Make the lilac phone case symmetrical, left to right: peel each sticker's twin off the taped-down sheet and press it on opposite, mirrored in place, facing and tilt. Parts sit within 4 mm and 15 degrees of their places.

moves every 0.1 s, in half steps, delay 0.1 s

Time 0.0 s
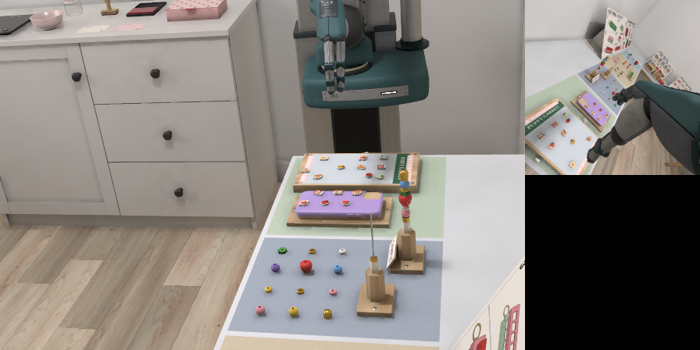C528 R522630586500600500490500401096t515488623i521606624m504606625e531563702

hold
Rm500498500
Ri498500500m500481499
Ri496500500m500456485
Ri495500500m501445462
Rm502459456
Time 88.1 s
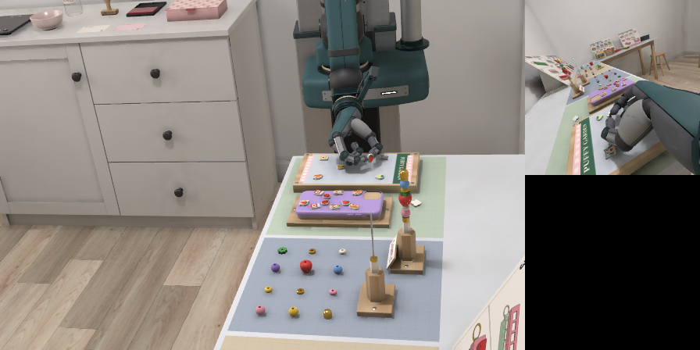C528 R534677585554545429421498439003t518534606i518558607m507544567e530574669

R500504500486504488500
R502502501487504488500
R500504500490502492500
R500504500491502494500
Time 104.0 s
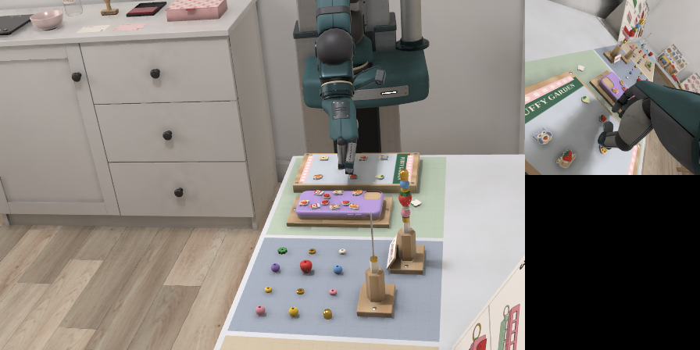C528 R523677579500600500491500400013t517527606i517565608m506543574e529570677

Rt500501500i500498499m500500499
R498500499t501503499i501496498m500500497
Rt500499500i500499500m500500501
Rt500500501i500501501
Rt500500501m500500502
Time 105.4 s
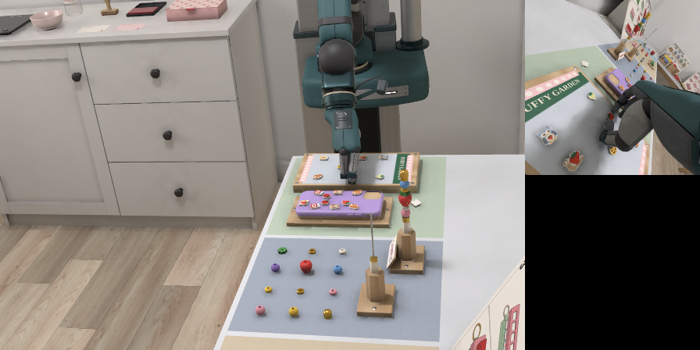C528 R524682578500600500491500400010t518529607i518564608m506543574e529571673

hold
Rt500505500i500495500
hold
hold
Ri500496501
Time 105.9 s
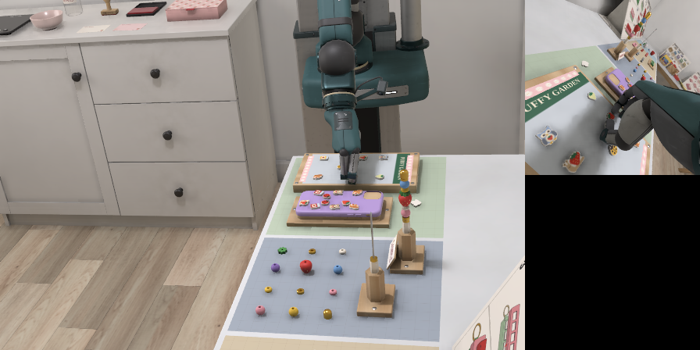C528 R524682578500600500491500400004t518533607i518560607m506543574e529571673

Rt500502500i500496501
Rt500498500i500499500
Rt500500498i500499498m500500498
Rt501501498i501498498m500500497
Rt501503499i501496499m500500497
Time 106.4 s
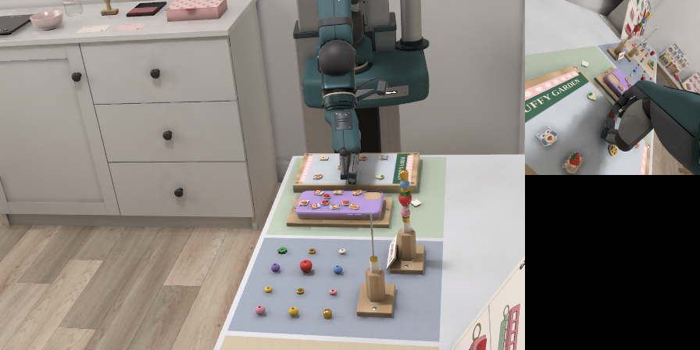C528 R524682578500600500491500400003t518533606i518559607m506543573e529571673

Rm500500497
Rm500500497
Rt500502499m500500497
Rm500500497
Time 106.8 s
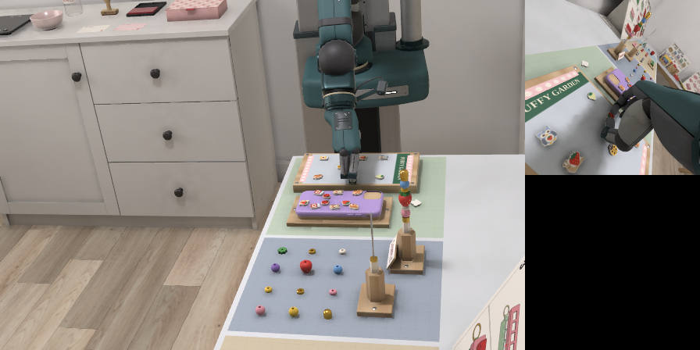C528 R524682578500600500491500400002t518534606i519559608m506543568e529571673

Rm500500497
R501494503
R500484500500500500500m500501498
R498470488498502499500t500503499i500496498m500501498
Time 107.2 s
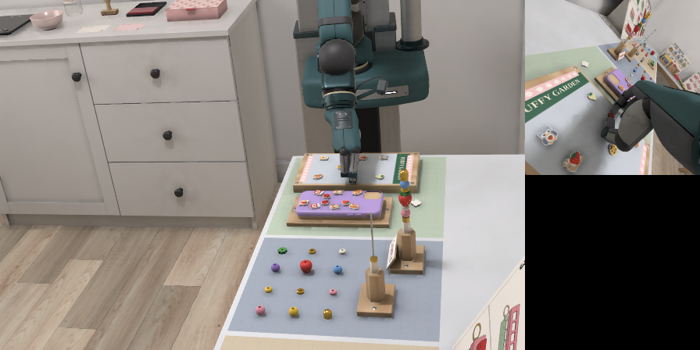C528 R524681578500600500491500400002t518534606i519558608m506544566e529571674

R493462474494502500500t500502499
R489472448491504501500i500497499m500500501
R484486429487504499500
R482498422487506499500m500500503
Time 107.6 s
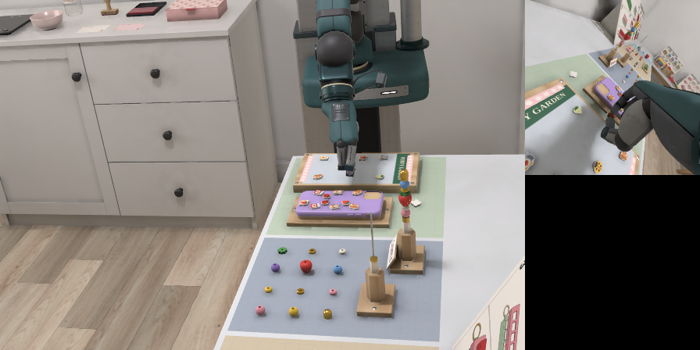C528 R522675566501600493489493401003t518534606i518558608m506544566e528572671

R485500431487504499500
R489504448492504499500
R491508464494502500500i501497498
R495508481t500501499
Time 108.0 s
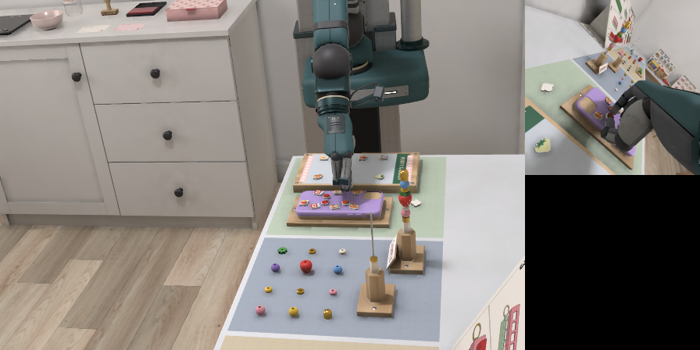C528 R520676556501599489486489402003t518534606i518558608m506544567e527577663

hold
hold
hold
R500502500499498502500
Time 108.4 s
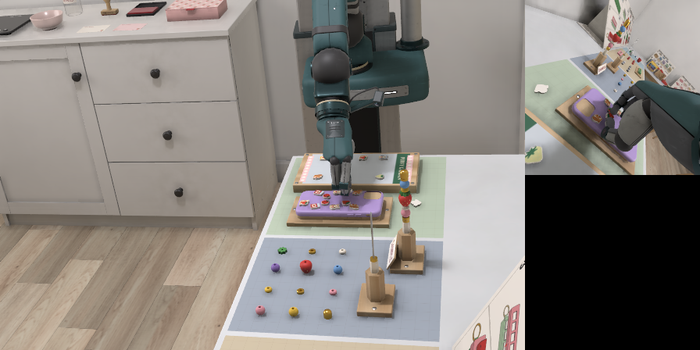C528 R520677556501599488486488402003t518534606i519558608m506544568e527577663

R500506500500496504500
R500510500500496504500
R500510500t499501500i500498499
Rt500501500i500499500
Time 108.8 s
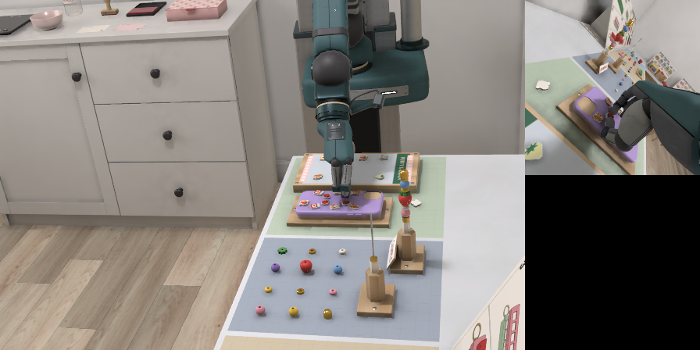C528 R519678556499599488489488401003t518534606i519558608m506544568e527578662

Rt500499500i500501500
R500502500t501497500i500504500
Rt501496501
Rt500498500i500504500m500500502
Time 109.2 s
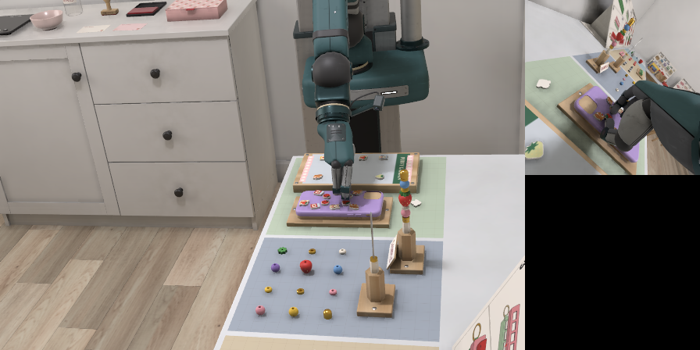C528 R519679556499599488489488401007t518531607i519561608m506544568e527578662

Ri499502500m500499504
Rm500499505
hold
Rm500500502
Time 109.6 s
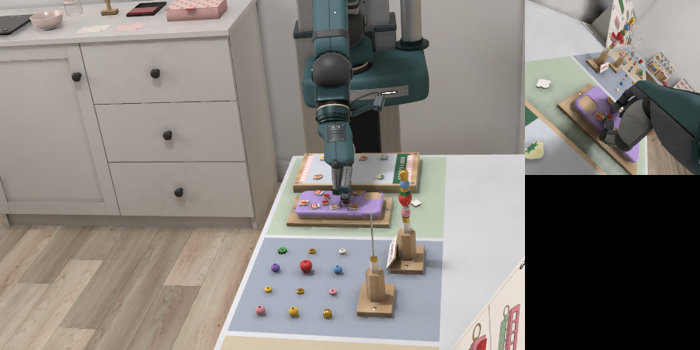C528 R519679556499599488489488401008t518530606i518563608m506543573e527578662

Rm500500502
R500498500
R500494500
R500492500502498501500t500505500i501495500
R501494498506498500500
R501496498513500499500i500495500
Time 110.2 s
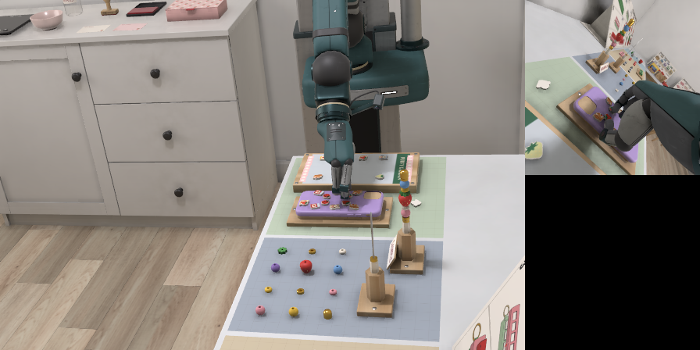C528 R520678556499599490490489401003t518534606i518560608m506543574e527578662

R501498498516500498500i500496500
R501500498516500498500t499501500
R503504499t499502500
R500506500504500500500t500503500
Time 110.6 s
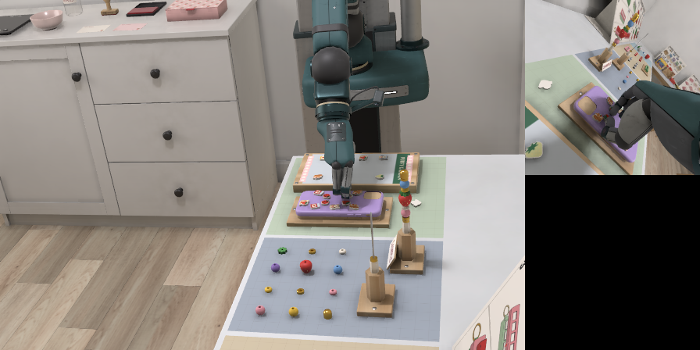C528 R520678556500600499490499401000t518536607i519556608m506543574e527579660

R500512500t500500499i500498499
R500516500t501501498i501496498m500500497
R500512500t500500499i500499500m500501500
Rt500503499i500498500m500500499
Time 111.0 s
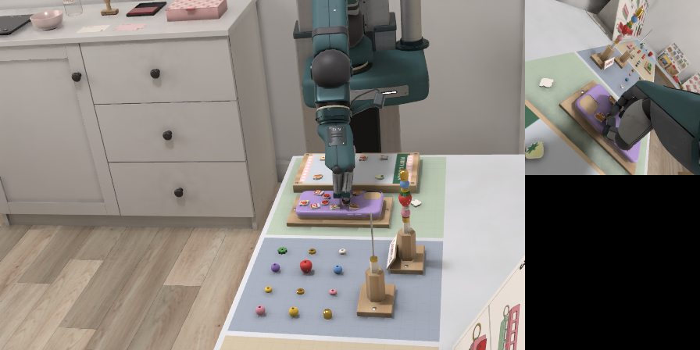C528 R520679555500600500490500401000t518537605i519554606m507543573e527580659

Rm500500497
hold
R501506503m500500497
R507492503500498500500t500501500m500500497
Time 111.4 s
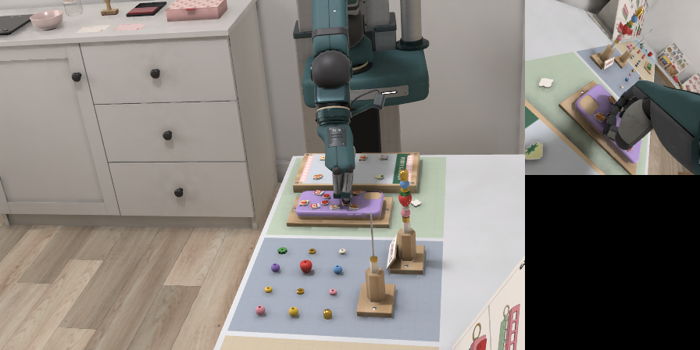C528 R520679555500600500490500401000t518539605i519553606m507543570e527580659

R514478502499494502500
R524474499497486507500t500498500i500502500m500500499
R530482499495478511500t500493501i499508501m500499503
R535492499494474515500t500490502i499511501m500500505
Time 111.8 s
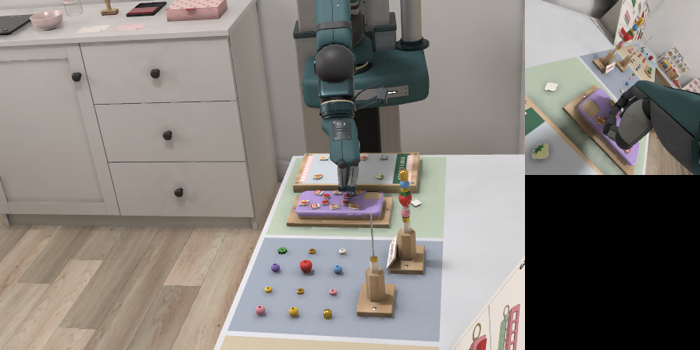C528 R523676555497600499497498400000t518539605i519554607m507543568e528578661

R537498500492470519500i499509501m500500505
R536500502492470520500m499501504
R535500499492470520500t500498500
R532500500492470520500
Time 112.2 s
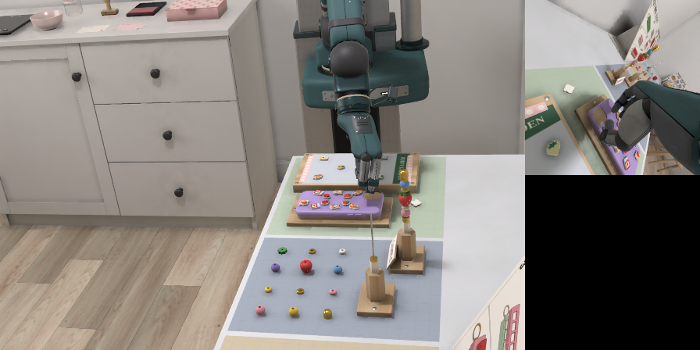C528 R530675555484598491518494402009t518530607i518564608m506543574e531578662

R530500499492472520500
R532498500490472520500
R530500501490472520500
R530500501491472522500
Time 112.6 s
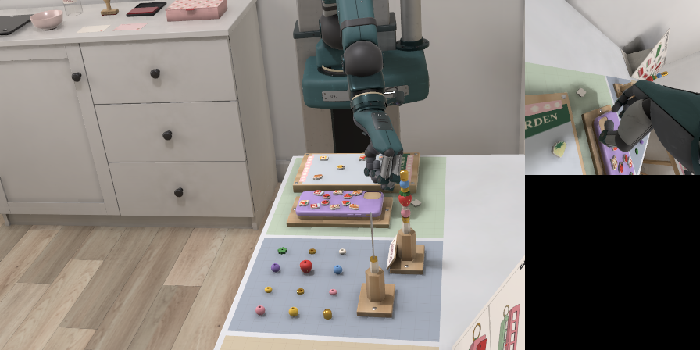C528 R536675555473594480539492408010t518529606i518565608m506544574e534577663

R530502501491472522500
R532502500489474521500
R532500500489474521500
R532502500489474521500
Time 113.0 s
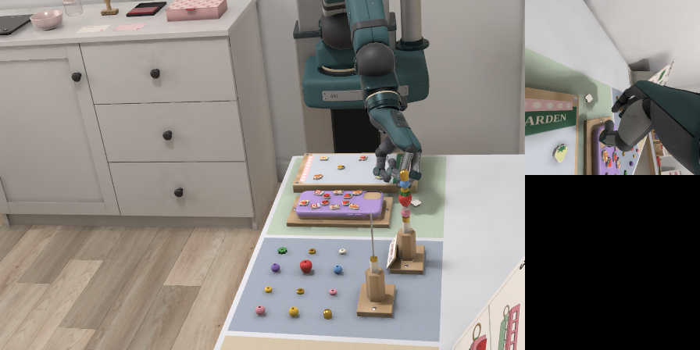C528 R542675554464587467558493419010t518529606i518565608m506544574e536576664

R534502501489474521500
R533506503490476520500
R530510501491480518500
R523514501492484514500
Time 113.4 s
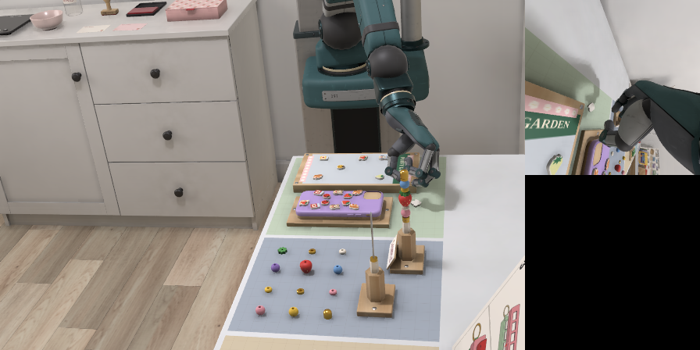C528 R548675554458578453572497431010t518529606i518565608m506544574e538577664

R514518502495488511500
R506512500498494506500
hold
hold
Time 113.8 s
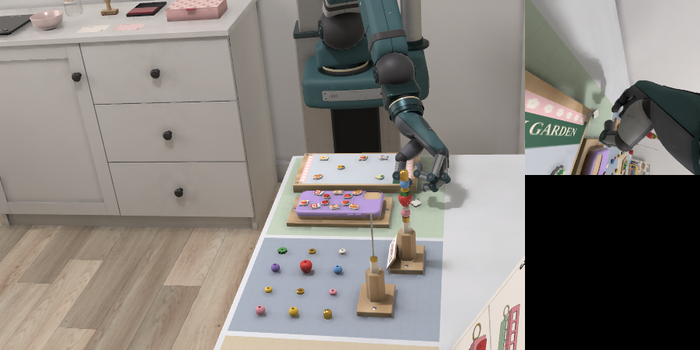C528 R550678554457574448577500436010t518529606i518565608m506544574e539578662

hold
R500512500
R499526497
R499534497
R498532499
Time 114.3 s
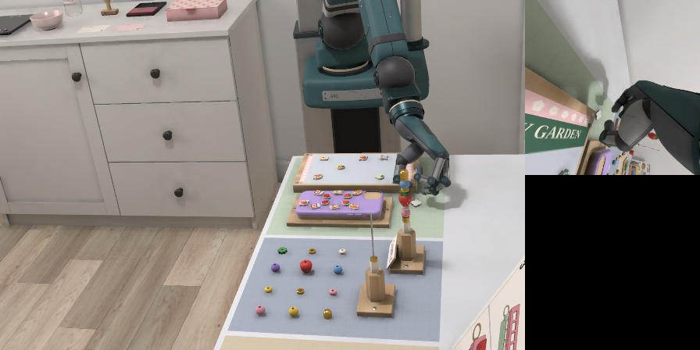C528 R550681554457574448577500436010t518529606i518565608m506544574e540580660

R499524502
R500516500
hold
R500504500
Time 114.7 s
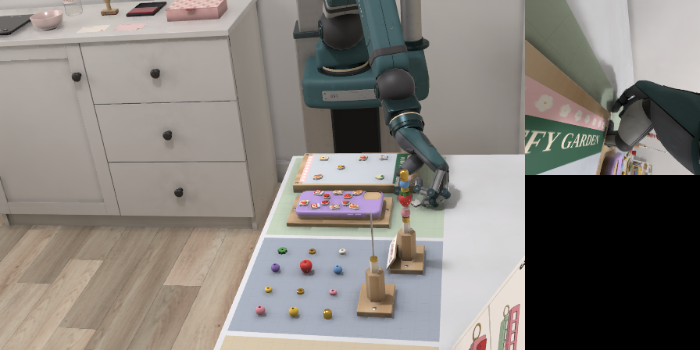C528 R550685554457574448577500436010t517529606i518565608m506544574e540581658

Rt500505500i500495500
hold
hold
Ri501495500
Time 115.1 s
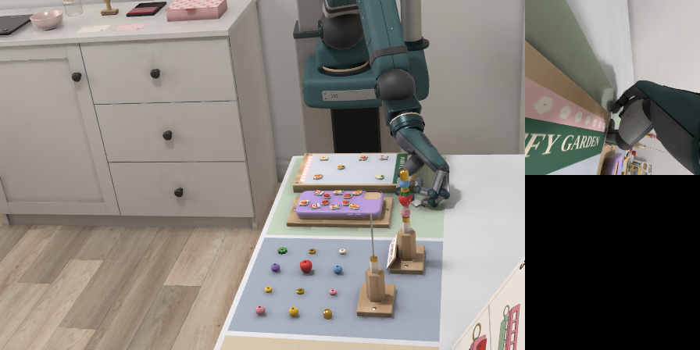C528 R550685553457574448577500436005t517533606i518562608m506544574e540581658

Rt500498500i500499500
Rt501500499i501498499m500500498
Rt501501498i501497498m501500497
Rt501503499i501496499m501500497
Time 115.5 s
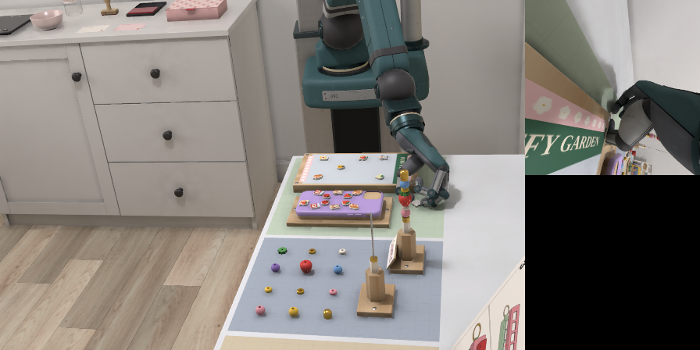C528 R550685553457574448577500436005t517532606i519560607m506544573e540581658

Rm500500497
Ri500496499m500500497
Rm500500497
R499502502m500500497
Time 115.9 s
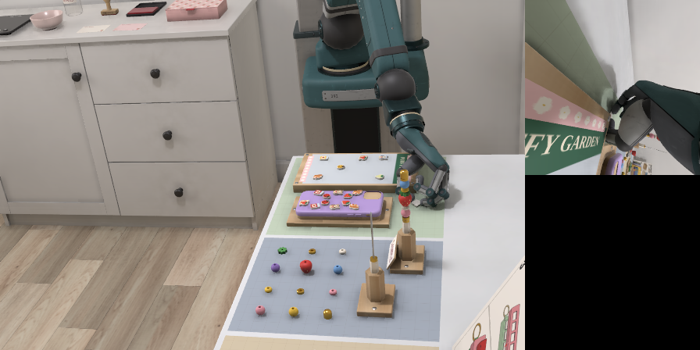C528 R550685554457574448577500436005t517532606i518560608m506544569e540581658

R499490502
R498478499m500500497
R498466499500506494500m500501498
R497462501502512486500t500502499i500498500
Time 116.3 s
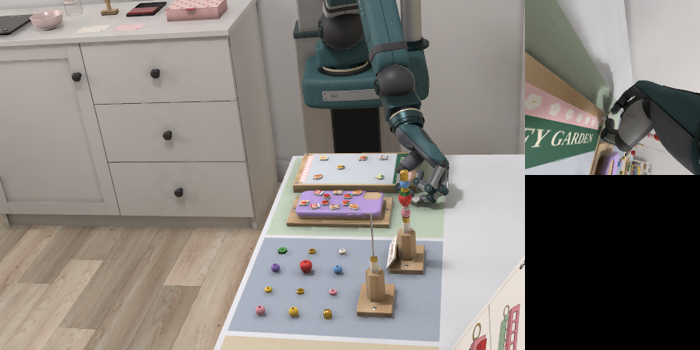C528 R550682554457575449576499435005t518532607i518560608m506544565e539579660

R496464505502518479500i500498499m500500501
R492470510504522476500m500500502
R488480514504524474500
R486486518505524472500
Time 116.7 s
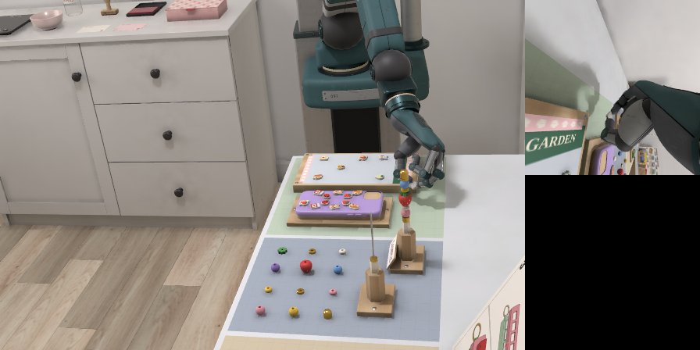C528 R549676556464583456565488425005t518532607i518560608m506544567e538576665

R486492518505524472500
R488496519502524473500
R486498518502524473500
R485498520504524474500
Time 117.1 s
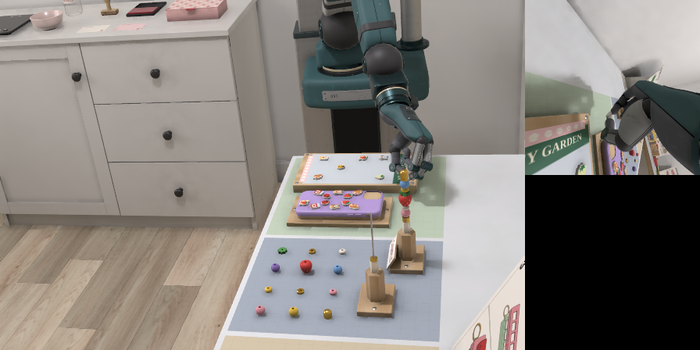C528 R547675560475590464547479414005t518532607i518560608m506544567e536574668

R486500518504524474500
R486502518502524473500
R487500516502524473500
R488500519502524473500
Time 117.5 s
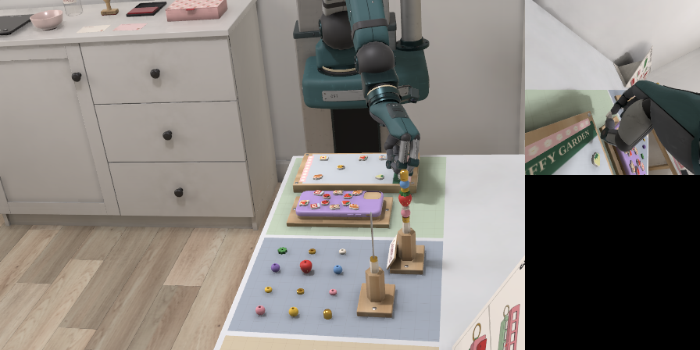C528 R545675564487594469527474407005t518532607i518560608m506544567e535572671

R488500519502524473500
R486500518502524473500
R487500516502524473500
R489502517502524473500
